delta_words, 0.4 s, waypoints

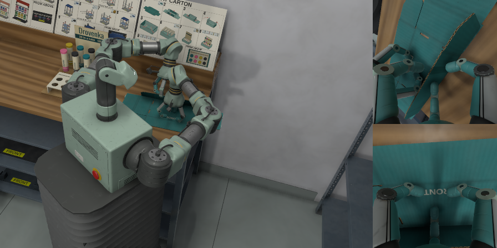R 64 1230 1377, -1 100 -1, -72 0 70, 46, tips 0 -31 133, 27 18 133, -27 14 132. L 15 1189 1470, -10 90 -43, -73 22 65, 48, tips 0 32 133, 27 -16 132, -28 -17 135. Base. Camera 1232, 7 68 73, 99 -11 0

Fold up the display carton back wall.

R right 1 up 16 near 7 tipaway 7 cw 2 tipright 2 open 8t500498502i500507504m497503501 L right 22 down 18 away 46 tipaway 18 cw 1 tipright 4 open 2t500500499i500500500m498500501 B500500500
